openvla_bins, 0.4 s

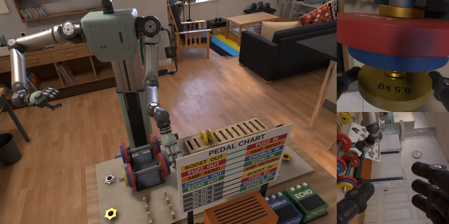R -591 -64 1210, 97 2 -22, -12 -81 -58, 45, tips 0 -32 145, 23 31 146, 0 31 146, -23 31 147. L 29 248 1152, 26 96 1, -22 5 97, 78, tips 0 51 145, 23 -79 145, 0 -44 147, -23 -77 145. Base. Camera 980, -8 -81 -59

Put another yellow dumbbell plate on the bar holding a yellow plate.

128 128 128 128 128 128 92 128 128 128 128 128 128 128 128 128 128 128 128 108 133 123 128 128 128 127 128 128 128 128 128 128 128 128 128 128 128 128 128 128 128
